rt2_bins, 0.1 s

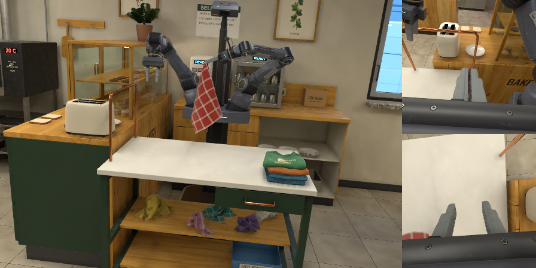R 615 -327 1207, 26 1 -97, 0 -100 -1, 41. L 394 -47 1312, -2 -92 -38, -100 2 0, 3. Base. Camera 2503 169 1452, -96 -11 -27, -13 99 6

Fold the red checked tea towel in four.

0 128 128 128 128 128 128 161 129 137 130 132 128 128 242 128 128 128
